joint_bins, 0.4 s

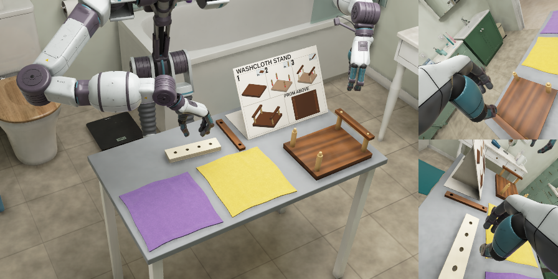R joints 72 48 -77 125 74 -56 -14, 468 -13 937, -1 0 -100, 8 100 0, 38, tips 21 29 153, 34 87 155, 9 88 154. L joints 109 94 -94 106 97 -54 -12, 576 569 1121, -1 0 -100, -93 37 0, 40, tips 21 -28 153, 34 -88 155, 9 -88 154. Torso joints 530. Base. Camera 1981 -495 2221, -72 26 -64, 32 95 2

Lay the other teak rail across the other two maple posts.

128 86 113 108 120 124 118 81 128 128 128 128 128 128 128 128 128 128 128 128 128 128 128 128 85 128 128 128 128 128 128 128 128 128 128 128 128 128
